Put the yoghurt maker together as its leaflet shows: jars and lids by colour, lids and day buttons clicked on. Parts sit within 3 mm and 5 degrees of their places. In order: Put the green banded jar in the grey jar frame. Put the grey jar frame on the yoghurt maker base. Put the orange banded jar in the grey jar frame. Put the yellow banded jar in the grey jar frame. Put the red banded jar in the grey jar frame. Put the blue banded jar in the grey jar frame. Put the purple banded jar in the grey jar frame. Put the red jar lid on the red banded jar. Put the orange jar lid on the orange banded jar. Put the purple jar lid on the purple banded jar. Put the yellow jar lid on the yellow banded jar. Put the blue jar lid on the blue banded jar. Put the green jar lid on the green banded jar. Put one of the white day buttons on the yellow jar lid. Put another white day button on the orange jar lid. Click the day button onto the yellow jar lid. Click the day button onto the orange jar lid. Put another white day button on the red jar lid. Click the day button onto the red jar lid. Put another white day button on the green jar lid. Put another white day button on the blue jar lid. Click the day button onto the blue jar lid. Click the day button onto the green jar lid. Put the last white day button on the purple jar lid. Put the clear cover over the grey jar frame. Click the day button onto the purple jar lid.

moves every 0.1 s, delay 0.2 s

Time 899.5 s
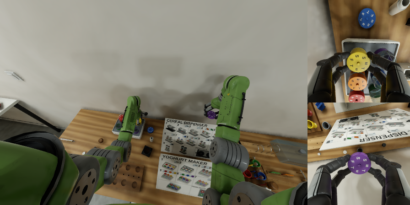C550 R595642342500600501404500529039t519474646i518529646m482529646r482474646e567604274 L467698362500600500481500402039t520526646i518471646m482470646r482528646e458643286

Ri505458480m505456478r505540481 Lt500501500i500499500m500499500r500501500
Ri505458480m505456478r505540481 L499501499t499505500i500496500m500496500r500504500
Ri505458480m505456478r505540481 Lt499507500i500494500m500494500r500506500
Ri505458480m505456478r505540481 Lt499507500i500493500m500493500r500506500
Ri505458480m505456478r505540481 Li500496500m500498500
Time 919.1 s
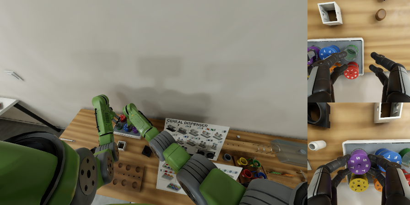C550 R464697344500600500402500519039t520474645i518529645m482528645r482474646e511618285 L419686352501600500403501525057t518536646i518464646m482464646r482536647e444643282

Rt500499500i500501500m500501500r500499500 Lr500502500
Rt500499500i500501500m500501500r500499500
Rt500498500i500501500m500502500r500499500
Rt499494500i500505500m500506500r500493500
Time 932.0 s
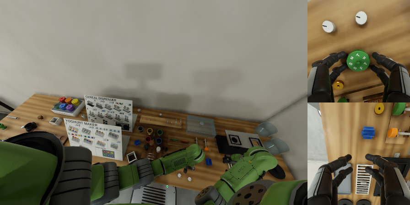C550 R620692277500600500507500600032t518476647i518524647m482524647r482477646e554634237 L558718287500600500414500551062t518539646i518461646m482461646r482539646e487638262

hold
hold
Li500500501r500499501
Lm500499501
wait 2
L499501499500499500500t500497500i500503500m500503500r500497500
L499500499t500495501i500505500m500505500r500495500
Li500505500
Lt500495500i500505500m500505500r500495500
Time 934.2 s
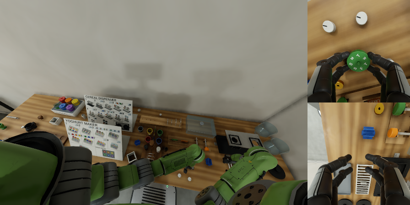C550 R620692277500600500507500600032t518476647i518524647m482524647r482477646e554634237 L558717287500600500414500551039t519527646i518472646m482472646r482527646e486638262

L487471510500498500500
L482467514500498501500
L477463519500497501500
L473461522500497501500
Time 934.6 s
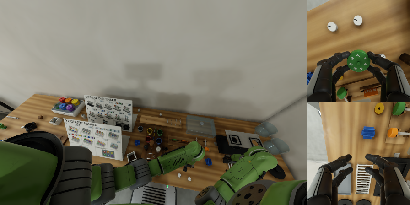C550 R620692277499600500507500600032t518476647i518524647m482524647r482477646e554634237 L554707290501600500413500549038t520526646i518472646m482472646r482527646e482638262

L470462525500497501500
L468464526500497501500
L466468528500497501500
L464471529500497501500
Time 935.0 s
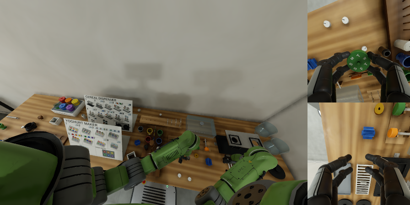C550 R620692277499600500507500600032t518476647i518524647m482524647r482477646e554634237 L544691300501600500411500545038t520526646i518472646m482472646r482527646e475635263

L461476531500496501500
L459480532500496501500
L458486532500497501500
L457490532501497501500
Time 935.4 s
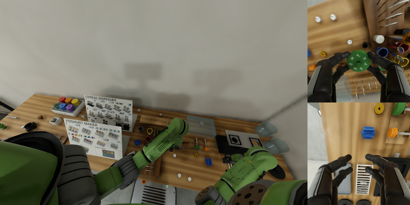C550 R620692277499600500507500600032t518476647i518524647m482524647r482477646e554634237 L529680312501600500409501541038t520526646i518472646m482472646r482527646e469632264

L456492532501497502500
L455493532500497501500
L454494531500497501500
L454494531500496501500
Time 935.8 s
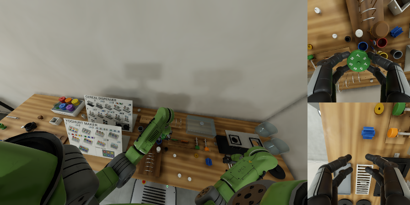C550 R620692277499600500507500600032t518476647i518524647m482524647r482477646e555634237 L511676325500600500407500537038t520526646i518472646m482472646r482527646e465630266

L455492530501496501500
L455490530501497501500
L455489529501497501500t498470487i501544479m501544478r501458479
L457489528500497501500i501544479m501544478r501458479
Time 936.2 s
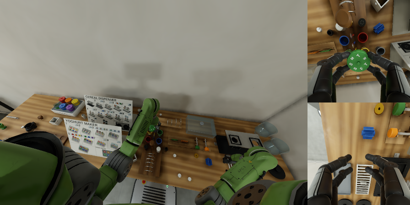C550 R620692277500600500507500600032t518476647i518524647m482524647r482477646e555634237 L493673338501600500405501532038t520526646i518472646m482472646r482527646e462628270

L468491521500497501500i501544479m501544478r501458479
L478493514i501544478m501544478r501458479
L479493514501499501500i501544478m501544478r501458479
L476491516501499500500i501544478m501544478r501458479
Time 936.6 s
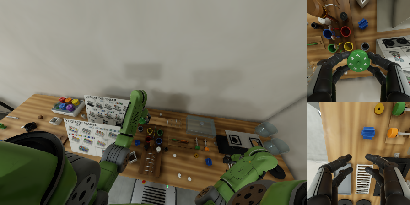C550 R620692277500600500507500600032t518476647i518524647m482524647r482477646e555634237 L479669348500600499404500529039t519526646i518472646m482472646r482527646e460625276

L482494511i501544478m501544478r501458479
Li502544478m502544478r502458479
Li502544478m502544478r502458479
L500499499501499501500i502544478m502544478r502458479
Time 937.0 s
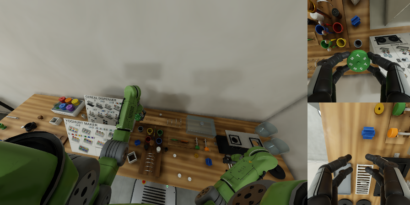C550 R620692277500600500507500600032t518476647i518524647m482524647r482477646e555634237 L470667354500600500404500527039t519526646i518472646m482472646r482527646e458623280

Li502544479m502544478r502458479
L500499499500500500500i502544479m502544478r502458479
Li502544478m502544478r502458479
Li502544478m502544478r502458479
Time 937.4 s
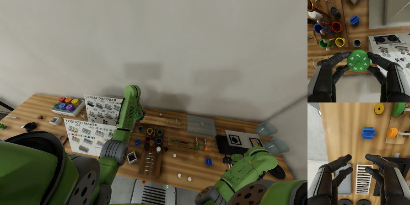C550 R620692277500600500507500600032t518476647i518524647m482524647r482477646e555634237 L470667354499600501404499527039t519526646i518472646m482472646r482527646e459623280

Li502544479m502544478r502458479
Li502544479m502544478r502458479 B500505500
Li502544479m502544478r502458479 B499514500
Li502544478m502544478r502458479 B499525500
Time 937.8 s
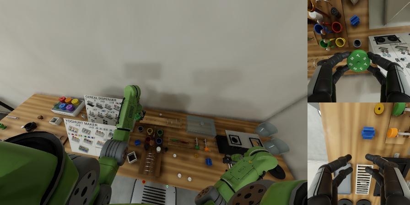C550 R620692277499600500507500600032t518476647i518524647m482524647r482477646e554634237 L470667354500600500404500527039t519526646i518472646m482472646r482527646e458623280

Li502544478m502544478r502458479 B499534500
Li502544479m502544478r502458479 B499543500
Li502544479m502544478r502458479 B498551500
Li502544479m502544478r502458479 B498558500
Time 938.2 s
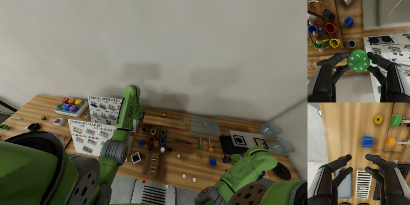C550 R619692277499600500507500600032t518476647i518524647m482524647r482477646e552634237 L469667354499600500404499527039t519526646i518472646m482472646r482527646e457623280

Li502544478m502544478r502458479 B497562500
Li502544478m502544478r502458479 B497565500
Li502544479m502544478r502458479 B497566501
Li502544479m502544478r502458479 B498566501
